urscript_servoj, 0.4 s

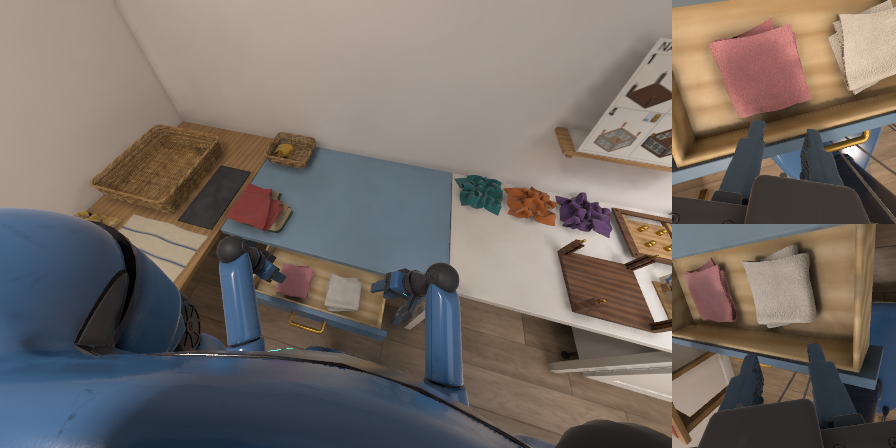R joints -9 -9 117 31 -100 16, 373 -51 869, 1 52 -85, 3 -85 -52, 40. L joints 30 -15 124 18 -107 -45, 338 286 856, 16 -25 -95, -37 -91 18, 34. Torso joints 696. Base. Camera 99 19 1610, 54 15 -83, 27 -96 0
servoj([-0.1655, -0.1550, 2.0417, 0.5482, -1.7428, 0.2722]) # right
rq_move(145) # right
servoj([0.5170, -0.2566, 2.1616, 0.3191, -1.8756, -0.7834]) # left
rq_move(164) # left
set_torso([0.696])
set_base([0.000, 0.000, 0.0000])

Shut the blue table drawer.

servoj([-0.0931, -0.2294, 2.0817, 0.5929, -1.7315, 0.1751]) # right
rq_move(132) # right
servoj([0.3680, -0.3615, 2.2147, 0.2189, -1.7677, -0.9375]) # left
set_base([0.000, 0.000, 0.0001])
